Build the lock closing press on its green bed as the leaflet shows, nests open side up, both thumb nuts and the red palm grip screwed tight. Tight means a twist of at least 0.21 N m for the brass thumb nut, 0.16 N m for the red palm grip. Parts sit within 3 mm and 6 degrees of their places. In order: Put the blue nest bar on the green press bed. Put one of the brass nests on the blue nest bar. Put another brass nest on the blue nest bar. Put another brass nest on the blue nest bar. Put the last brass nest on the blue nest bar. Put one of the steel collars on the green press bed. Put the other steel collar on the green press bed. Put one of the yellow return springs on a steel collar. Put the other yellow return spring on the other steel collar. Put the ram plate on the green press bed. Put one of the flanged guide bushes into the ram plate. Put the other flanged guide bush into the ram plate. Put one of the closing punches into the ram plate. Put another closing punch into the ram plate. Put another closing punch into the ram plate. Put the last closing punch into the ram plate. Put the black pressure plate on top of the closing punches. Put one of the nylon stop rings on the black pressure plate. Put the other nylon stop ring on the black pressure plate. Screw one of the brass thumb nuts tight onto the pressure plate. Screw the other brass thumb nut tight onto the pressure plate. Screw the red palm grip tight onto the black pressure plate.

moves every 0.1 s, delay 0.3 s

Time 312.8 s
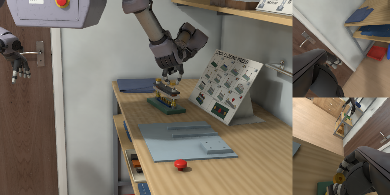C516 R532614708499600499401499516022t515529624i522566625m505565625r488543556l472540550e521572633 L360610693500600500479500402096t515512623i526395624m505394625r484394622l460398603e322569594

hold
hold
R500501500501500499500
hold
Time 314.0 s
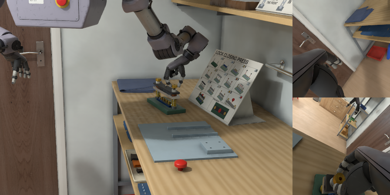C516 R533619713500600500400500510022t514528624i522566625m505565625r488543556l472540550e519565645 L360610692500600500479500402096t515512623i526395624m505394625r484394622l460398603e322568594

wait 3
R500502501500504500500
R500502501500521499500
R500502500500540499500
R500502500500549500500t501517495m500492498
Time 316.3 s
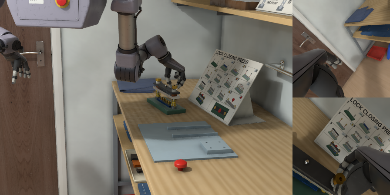C516 R533620713499600500595500530022t513528624i522565625m505565626r488543556l472540550e483584629 L360610693500600500479500402096t515512623i526395624m505394625r484394622l460398603e322569594

R500502500499547500500
R499501500499532500500t505518495
hold
hold
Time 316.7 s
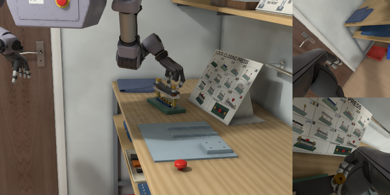C516 R533620713500600501591500458022t513528624i522565625m505565625r488543556l472540550e484574646 L360610692500600500479500402096t515512623i526395624m505394625r484394622l460398603e322569594

hold
R500500500500500500500
hold
hold
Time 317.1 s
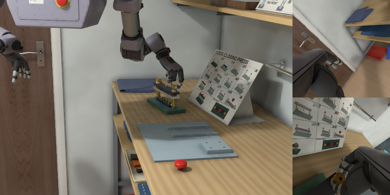C516 R533620713500600500576499435022t515529624i522566625m505565625r488543556l472540550e487568653 L360610692500600500479500402096t515512623i526395624m505394625r484394622l460398603e322568594

hold
R500500500
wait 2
Rt502517495
Rt501516495
Rt501508498i500496499m500496499
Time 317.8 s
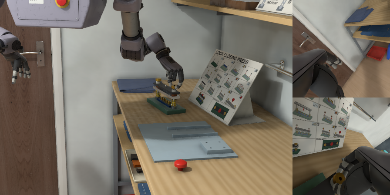C516 R533620713500600500576499435022t515528624i522566625m505565625r488543556l472540550e487568653 L360610692500600500479500402096t515512623i526395624m505394625r484394622l460398603e322568594

R500502501500499500500t501500500i500501500m500500501
R500502501500496500500t500499500m500501500
R500501500500493500500i500501500
R499501500500480501500t500499500i500501500m500501499
R499501500500462501500t500499500i500502500
R499501499500450500500t500495500i500504500m500504499r500499501l500500501
R499501499500446500500t500496500m500504499r500499505l500499504
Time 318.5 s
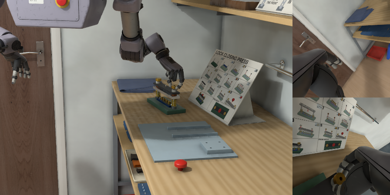C516 R533620713500600500581499442026t515527624i522567625m505567626r488543556l472540550e487569652 L360610692500600500479500402096t515512623i526395624m505394625r484394622l460398603e322568594

R500500500500445500500r500499505l501498506
R501500499501445500500m500501500r500499505l501498506
R500500499501446501500r500499505l500498505
R500500499501445501500r500499505
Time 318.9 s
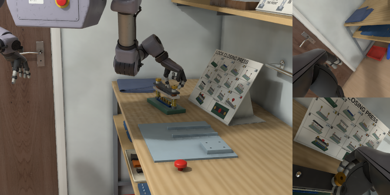C516 R533621713500600499599500511033t515523624i523571625m505571625r488542558l472540553e482580636 L360610692500600500479500402096t515512623i526395624m505394625r484394622l460398603e322568594

R501500500501444501500r500499504l500500502
R501500499501445501500l500500501
R500499499500444501500
R500500499500445502500
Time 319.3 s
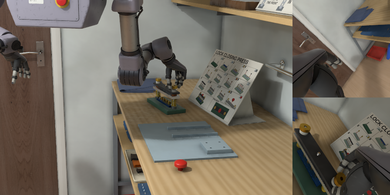C516 R533621713500600499569501573034t515522624i523572625m505572625r489541564l473537558e487587621 L360610692500600500479500402096t515512623i526395624m505394625r484394622l460398603e322568594

R501499500500444502500
R502499500500445502500
R501499500500445502500
R501499500499445502500
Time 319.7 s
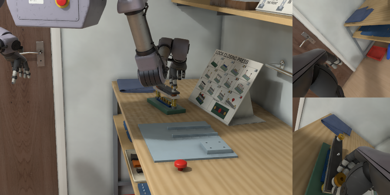C516 R533621713502600499484501599034t515522624i523572625m505572625r489540566l473537559e506585615 L360610692500600500479500402096t515512623i526395624m505394625r484394622l460398603e322568594

R501499500499445502500t500504500i500496500m500497500
R501498501499445502500t500505500i500495500m500496500
R500498501499458502500t500505500i500495500m500496500
R499498500499478501500t500505500i500499500m500496500
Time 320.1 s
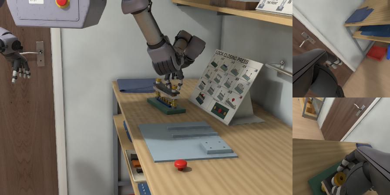C516 R533621713502600500418502557034t515522624i523572625m505572625r489540566l473537559e519576626 L360610692500600500479500402096t515512623i526395624m505394625r484394622l460398603e322568594

R500499498499494500500t500499500m500496500
R499499499499502500500t500499500m500496500
R499500500499518500500t501505499i500497500m500499500
R500501500500538500500t501512497i500494498m500497498r500500498l500500498
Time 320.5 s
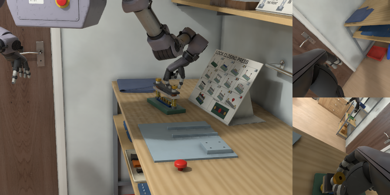C516 R533621713501600501401501511025t515527625i522568626m505567625r489540566l473537559e519566644 L360610692500600500479500402096t515512623i526395624m505394625r484394622l460398603e322569594

R500502498500552500500t501515496i499493498m500496498r500500497
R499501498500556500500t502515496i499492498m500494497l500500497
R498501499501556500500t504515496i499491498m500493497r500500497
R497501499501557500500t504516496m500492497r500500497l500500498
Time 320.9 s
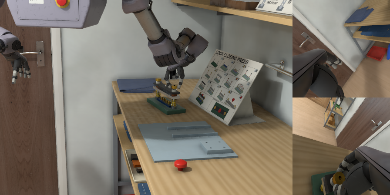C516 R534621713501600499411501546023t514528624i522567625m505565625r489540565l473537558e520571637 L361610693500600500479500402096t515512623i526395624m505394625r484394622l460398603e322568594

R497501500501557500500m500493498l500500498
R498501500501556500500t505516496r500500497l500500498
R497501500501555499500
R497501501500556499500r500501497l500501498
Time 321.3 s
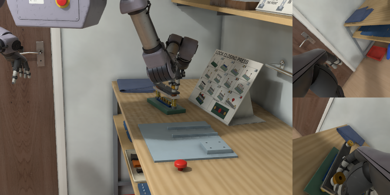C516 R533621713500600499474501597022t513529624i522566625m505565624r489540561l473537556e514582618 L361610692500600500479500402096t515512623i526395624m505394625r484394622l460398603e322568594

R497501501500557499500
R497501502500557499500
R498500502500556499500t504517495r500501498l500501498
R498500503500555499500
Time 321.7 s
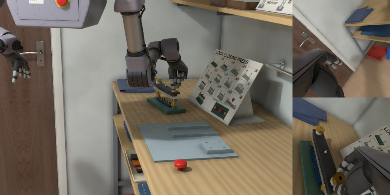C516 R533621713499600499552501585022t514528624i522566625m505564625r488541558l473538553e495587617 L361610692500600500479500402096t515512623i526395624m505394625r484394622l460398603e322569594

R498500503500557498500
R499500503499556498500
R500500503499556499500
R500500503500555499500
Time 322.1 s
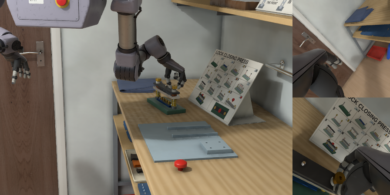C516 R533621713499600500598501520022t514528624i522566625m505564625r488542556l472539551e483584629 L360610692500600500479500402096t515512623i526395624m505394625r484394622l460398603e322569594

R500499502500542499500
R501499502499520499500
Rt506516495i499490497r500501500l500501500
hold
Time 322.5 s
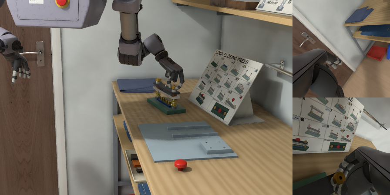C516 R533621713500600500583500443022t513529624i522567625m505565625r488542556l472539551e485572648 L360610692500600500479500402096t515512623i526395624m505394625r484394622l460398603e322569594

Rt505515496i499491498
R501499502t502507498i500496499m500497499
R501499502501499500500t499500500i500500501m500501500r500499500l500499500
R501499502501496500500i500501500
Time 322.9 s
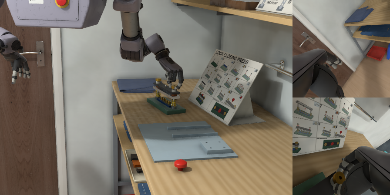C516 R533621713501600499577499436022t515529624i522567625m505565625r488543556l472540551e487568653 L360610692500600500479500402096t515512623i526395624m505394625r484394622l460398603e322568594

R501499501500493500500t500499500m500501500
R500499501500480501500i500501499
R500500501500462501500t501499500i500501500m500501500
R499501499500450500500t500496500i500504500m500503500
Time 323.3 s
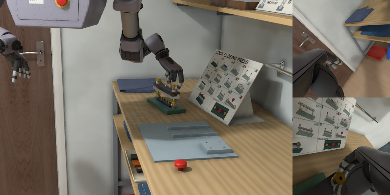C516 R533621713501600500579499438025t513527624i522568626m505567625r488542556l472539551e487569652 L360610692500600500479500402096t515512623i526395624m505394625r484394622l460398603e322568594

R499501499500447500500i500502500m500503499
R499501499500446500500
R500500499501445500500t501499500m500501500r500499505l500499504
R501500499501445501500r500498507
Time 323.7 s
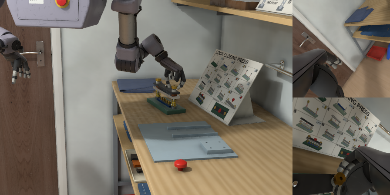C516 R533621713500600499600500492030t514525624i523571626m505569625r488542556l472539551e483578640 L360610692500600500479500402096t515512623i526395624m505394625r484394622l460398603e322568594

R501500499500446501500r500499508l500499505
R500500500500446501500r500499505l500499505
R500500500501446501500r500500503
R501500500501446502500r500500502
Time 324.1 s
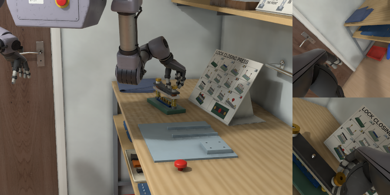C516 R533621713500600499574501567033t515523624i523571625m505571625r489540561l473538555e485586623 L360610692500600500479500402096t515512623i526395624m505394625r484394622l460398603e322568594

R501500499500445502500l500500501
R500500500500445502500
R500500500500446502500
R501499500499446502500
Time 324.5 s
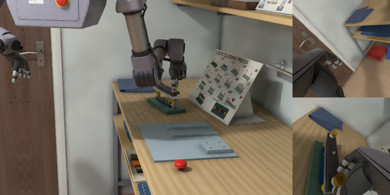C516 R533621713501600499504501600033t515523624i523571625m505571625r489540565l473537559e501586615 L360610692500600500479500402096t515512623i526395624m505394625r484394622l460398603e322568594

R502499500499446502500
R501499501499445502500t500503500i500496500m500496500
R501499500499446502500t500504500i500495500m500495500
R499498500499457502500t500504500i500495500m500495500
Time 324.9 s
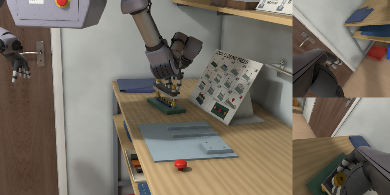C516 R533621713502600500430502571033t515523624i523571625m505571625r489540566l473537559e517579622 L360610692500600500479500402096t515512623i526395624m505394625r484394622l460398603e322568594

R499497500499478502500t500504500i500499500m500495500
Rt500499500m500495500
R500500499499502500500t501500500i500498500m500499500
R500501500499518499500t501507498i500495499m500497498r500500499
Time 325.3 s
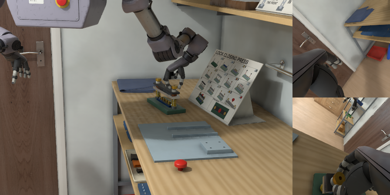C516 R533621713501600501401501513026t515526624i522567626m505566625r489540566l473537559e519567642 L360610693500600500479500402096t515512623i526395624m505394625r484394622l460398603e322569594

R500501499499539499500t502514496i499492498m500495497r500500497l500500498
R500501498500552500500t501514497
R499500498501557500500t502514497i499492498m500494498r500500497l500500497
R499500499501557500500t503515497m500493498r500500497
